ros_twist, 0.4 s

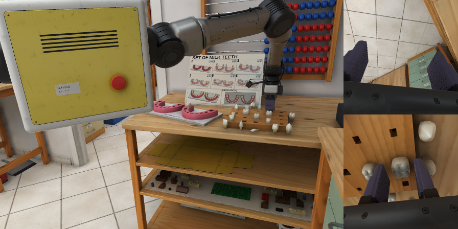R 191 -781 837, 0 0 -100, 73 -68 0, 41. L 448 15 1140, 0 0 -100, 0 -100 0, 94. Base. Camera -673 17 1196, 89 -32 -32, -36 -93 -6

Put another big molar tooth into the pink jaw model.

right_twist: {linear: {x: 0.001, y: 0.000, z: -0.032}, angular: {x: 0.00, y: 0.00, z: 0.00}}
right_gripper: {position: 0.041}
left_twist: {linear: {x: 0.000, y: 0.000, z: 0.000}, angular: {x: 0.00, y: 0.00, z: 0.00}}
left_gripper: {position: 0.094}
cmd_vel: {linear: {x: 0.000, y: 0.000}, angular: {z: 0.000}}
